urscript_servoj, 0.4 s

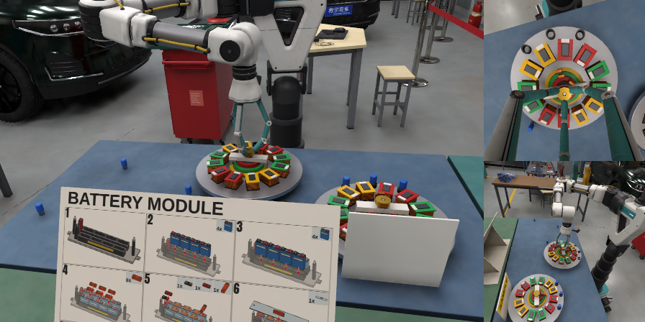R joints 91 51 -101 125 -97 81 -143, 355 -139 93, 0 1 -100, 80 60 0, 24, tips 0 -19 199, 17 9 200, -15 9 199. Torso joints 383. Base. Camera 1269 -119 573, -87 -4 -49, -2 100 -4
servoj([1.5846, 0.8976, -1.7583, 2.1851, -1.6887, 1.4140, -2.4919])
rq_move(220)
set_thumb([0.000, -0.019, 0.199])
set_index([0.017, 0.009, 0.200])
set_middle([-0.015, 0.009, 0.199])
set_torso([0.383])
set_base([0.000, 0.000, 0.0000])

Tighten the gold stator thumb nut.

servoj([1.5442, 0.9000, -1.7191, 2.1813, -1.7050, 1.4348, -1.4570])
rq_move(241)
set_thumb([0.000, -0.011, 0.197])
set_index([0.006, 0.003, 0.197])
set_middle([-0.009, 0.005, 0.197])
set_base([0.000, 0.000, 0.0002])
